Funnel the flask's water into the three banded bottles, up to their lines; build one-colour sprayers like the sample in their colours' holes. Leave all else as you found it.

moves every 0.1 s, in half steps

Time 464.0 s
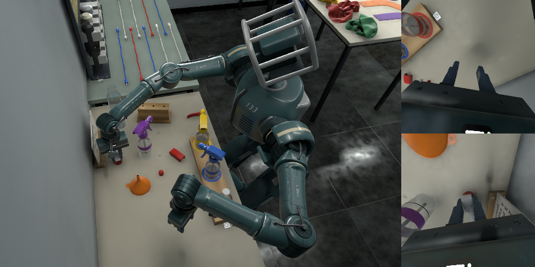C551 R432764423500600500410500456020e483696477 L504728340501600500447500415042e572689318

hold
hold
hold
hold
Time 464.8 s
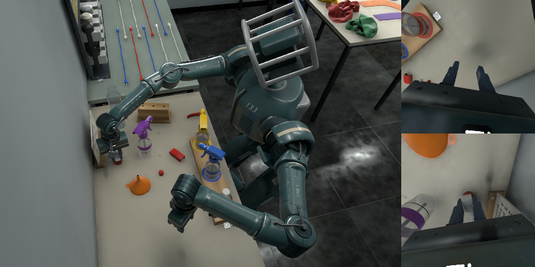C551 R432764423500600500410500456019e483696476 L504728340501600500447500415042e572689318

hold
hold
hold
hold
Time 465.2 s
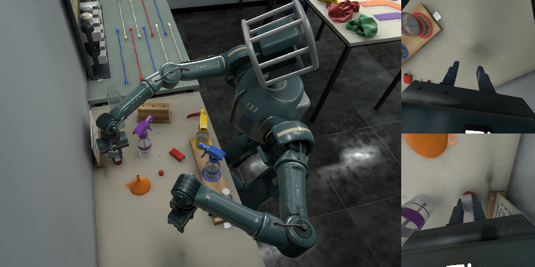C551 R432764423500600500410500456019e483696476 L504728340501600500447500415042e572689318

hold
hold
hold
hold
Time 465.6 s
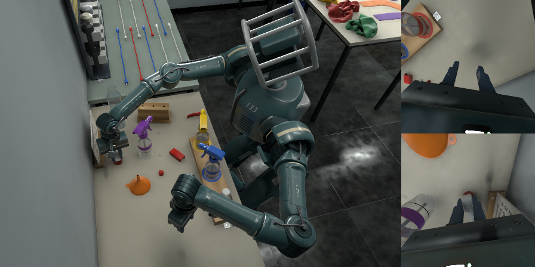C551 R432764423500600500410500456019e483696476 L504728340501600500447500415042e572689318

hold
R500480500 L498498516506490501534
R500454500 L496498534514476503500
R500424500 L493494565526456502500
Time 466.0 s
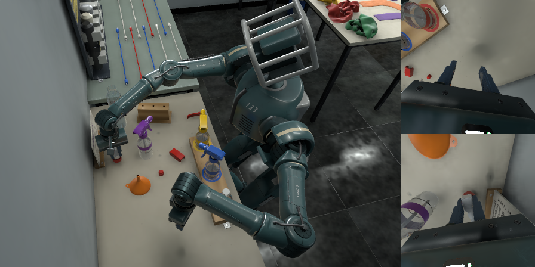C551 R432758423500600500410500456019e483693477 L503727345499600507458506409058e572689318

R500406500 L490492589539438501500
R502396499 L491490602547428495500e500500500
R502402499 L491488602550424488500e506500498
R502428499 L495486600550422481500
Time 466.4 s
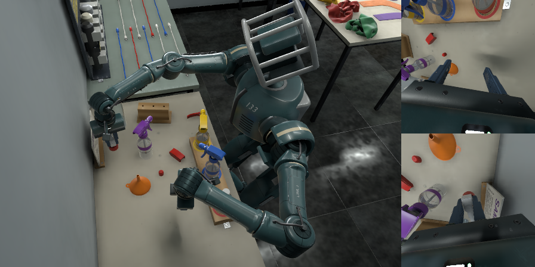C551 R432739423499600500410499456019e485684476 L501725364493594533502533406076e572690318

R500456500 L498486595553424474500
R500480500 L501486588554428469500
L502486583554430462500
L503488577554432454500
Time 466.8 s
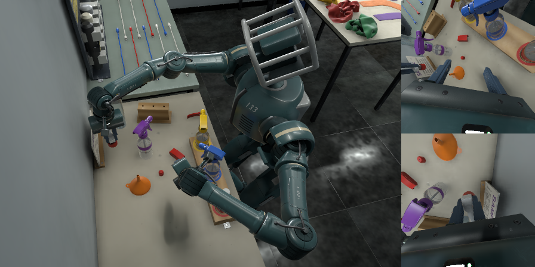C551 R432733423500600500410500456019e486682475 L501722385486575564563557447076e574692317

L506490570555436449500
R500500500 L505492562554440444500
L505494554554444440500
L506496549551450439500e518508498
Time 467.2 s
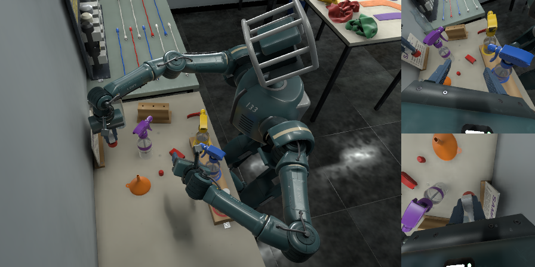C551 R432733423500600500410500456019e486682475 L502721398481552583595533502076e577696316

L506496544548456442500
L504496531537470454500
L503498519525482469500
L501500509513492487500
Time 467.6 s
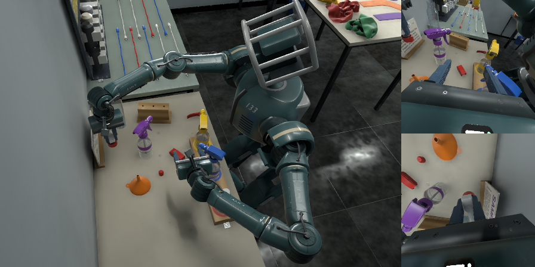C551 R432733423500600500410500456019e486682475 L503720404476538590597500526076e579697316

hold
hold
hold
hold
